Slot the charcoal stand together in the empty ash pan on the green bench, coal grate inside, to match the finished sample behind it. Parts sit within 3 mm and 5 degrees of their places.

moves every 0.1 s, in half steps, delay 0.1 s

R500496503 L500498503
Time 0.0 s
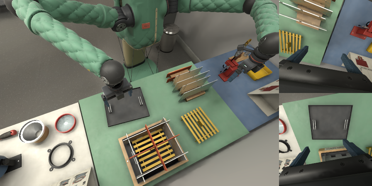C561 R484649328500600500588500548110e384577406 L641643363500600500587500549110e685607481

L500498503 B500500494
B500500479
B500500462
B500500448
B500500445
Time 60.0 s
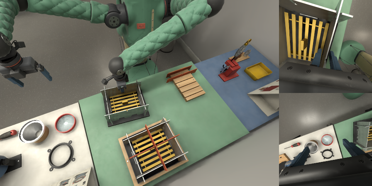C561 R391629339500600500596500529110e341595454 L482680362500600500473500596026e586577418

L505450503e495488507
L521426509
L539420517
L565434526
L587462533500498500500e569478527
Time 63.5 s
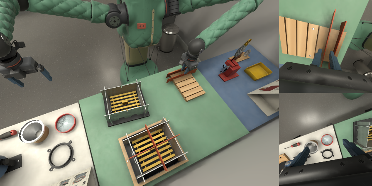C561 R391629339500600500596500529110e341596454 L587682400500600500460500592026e677579475

L503524503500498500500
L503548503e508542469
L503558503e518564466
L503548503500500503474
L501530504
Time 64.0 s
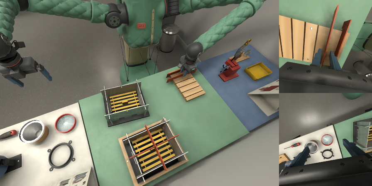C561 R391629339500600500596500529110e341596454 L587691400500600500459500591026e681589470

L500508503
hold
hold
hold
hold
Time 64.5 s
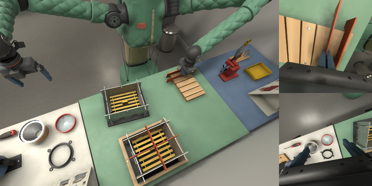C561 R391629339500600500596500529110e341596454 L587694400499600500459500591003e681590470

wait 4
L500494503
hold
hold
hold
L501474502
L501448502
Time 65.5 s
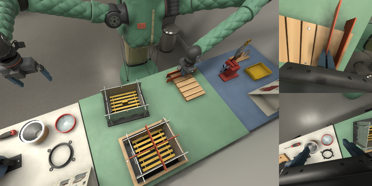C561 R391629339500600500596500529110e341596454 L587694400499600500459500591003e681589470

L493418498e489468512
L483404493e480460504
L463398482e464456486
L445410471e451458465
L428432460500502500500e436464442
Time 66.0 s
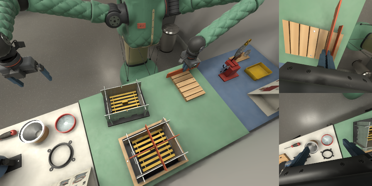C561 R391629340500600500596500529110e341596454 L581672397499600500459500591003e675578471

L420452453500504500500e427472428
L411464450e420480421
L408470450500504500500e419486422
L406474450498504501500e415490420
L406472450497504500500e413492425
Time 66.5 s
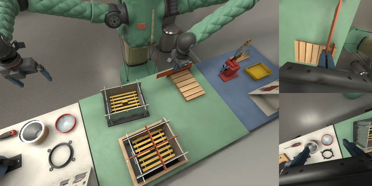C561 R391629339500600500596500529110e341596454 L559662384500600501462499593003e656572454

L407474451498504501500e413496427
L407474448498504501500e410500430
L407474448498504501500e407502433
L407472448498504501500e407506435
L408474450500504500500e406508438
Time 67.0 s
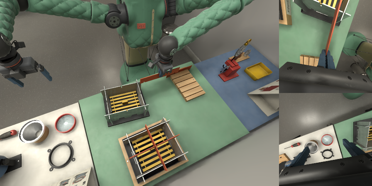C561 R391629339500600500596500529110e341596454 L534656370500600500465500594003e634570438

L407472448500504500500e401510441
L406474450498504501500e400512446
L407472448497504500500
L408472450497504500500
L410476451498506501500
